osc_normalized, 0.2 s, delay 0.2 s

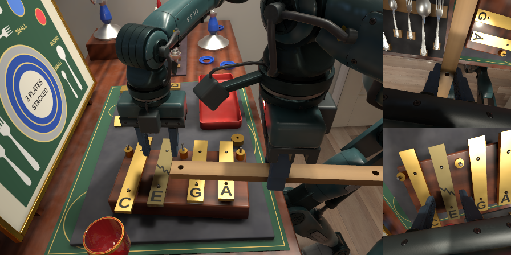R 556 -29 122, 0 0 -100, -97 26 0, 45. L 411 150 218, 1 0 -100, -27 -96 0, 23. Base. Camera 543 380 504, -10 -76 -64, -98 17 -6

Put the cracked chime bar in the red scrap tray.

[0.000, 0.001, -0.013, 0.000, 0.000, 0.000, 0.19, 0.000, 0.000, 0.000, 0.000, 0.000, 0.000, 0.97, 0.000, 0.000, 0.000]
